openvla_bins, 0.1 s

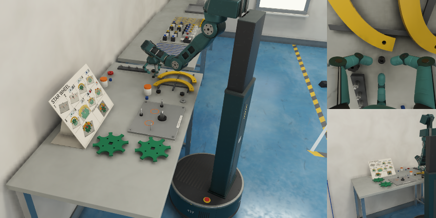R -71 -247 2205, -3 83 56, -63 42 -65, 45, tips 0 -31 137, 27 16 136, -27 15 137. Base. Camera 1053, 2 -83 -56

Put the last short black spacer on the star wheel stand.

128 132 131 128 128 128 65 128 128 128 128 128 128 128 128 128 128 128 128
